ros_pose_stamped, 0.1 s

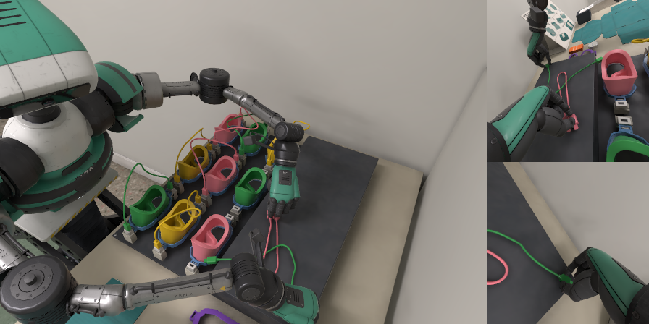R 723 -41 15, 0 1 -100, 91 42 0, 3, tips 15 33 124, 16 60 125, 7 44 73, -10 40 65, -22 39 59. L 567 195 26, -14 -7 -99, -46 89 1, 0, tips 15 -37 124, 16 -57 126, 6 -43 74, -10 -40 66, -22 -39 60. Base. Camera 756 -361 740, -32 66 -67, 90 44 0
right_pose: {position: {x: 0.7228, y: -0.0406, z: 0.0147}, orientation: {x: -0.539, y: -0.842, z: -0.003, w: 0.002}}
right_gripper: {position: 0.0033}
right_thumb: {thumb_x: 0.0151, thumb_y: 0.0333, thumb_z: 0.1240}
right_index: {index_x: 0.0160, index_y: 0.0596, index_z: 0.1253}
right_middle: {middle_x: 0.0066, middle_y: 0.0436, middle_z: 0.0732}
right_ring: {ring_x: -0.0103, ring_y: 0.0403, ring_z: 0.0652}
right_little: {little_x: -0.0216, little_y: 0.0391, little_z: 0.0587}
left_pose: {position: {x: 0.5671, y: 0.1950, z: 0.0261}, orientation: {x: 0.238, y: -0.968, z: 0.016, w: 0.078}}
left_gripper: {position: 0.0000}
left_thumb: {thumb_x: 0.0149, thumb_y: -0.0374, thumb_z: 0.1240}
left_index: {index_x: 0.0161, index_y: -0.0566, index_z: 0.1259}
left_middle: {middle_x: 0.0063, middle_y: -0.0435, middle_z: 0.0741}
left_ring: {ring_x: -0.0098, ring_y: -0.0404, ring_z: 0.0663}
left_little: {little_x: -0.0216, little_y: -0.0387, little_z: 0.0598}
base: {forward: 0.0000, left: 0.0000, turn_left: 0.000}

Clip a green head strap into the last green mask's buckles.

right_pose: {position: {x: 0.7229, y: -0.0406, z: 0.0142}, orientation: {x: -0.539, y: -0.842, z: 0.000, w: 0.003}}
right_gripper: {position: 0.0000}
right_thumb: {thumb_x: 0.0179, thumb_y: 0.0554, thumb_z: 0.1153}
right_index: {index_x: 0.0195, index_y: 0.0384, index_z: 0.1166}
right_middle: {middle_x: 0.0066, middle_y: 0.0436, middle_z: 0.0702}
right_ring: {ring_x: -0.0103, ring_y: 0.0403, ring_z: 0.0622}
right_little: {little_x: -0.0207, little_y: 0.0399, little_z: 0.0563}
left_pose: {position: {x: 0.5667, y: 0.1947, z: 0.0214}, orientation: {x: 0.237, y: -0.968, z: 0.016, w: 0.081}}
left_thumb: {thumb_x: 0.0158, thumb_y: -0.0358, thumb_z: 0.1251}
left_index: {index_x: 0.0154, index_y: -0.0564, index_z: 0.1258}
left_middle: {middle_x: 0.0063, middle_y: -0.0435, middle_z: 0.0738}
left_ring: {ring_x: -0.0099, ring_y: -0.0405, ring_z: 0.0660}
left_little: {little_x: -0.0214, little_y: -0.0386, little_z: 0.0598}
